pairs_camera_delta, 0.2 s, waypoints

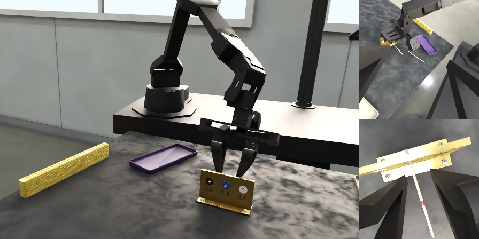R 93 111 622, -21 98 -1, -91 -19 37, 27. L 395 -172 693, -93 35 -5, -17 -33 93, 66. Camera 1130, 4 -95 -29

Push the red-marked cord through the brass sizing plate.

R: position x=+8 y=-3 z=+15 rotation rx=-5.5 ry=-0.1 rz=+1.8 grip=-1 | L: position x=+0 y=+0 z=+0 rotation rx=-0.1 ry=+0.0 rz=-0.1
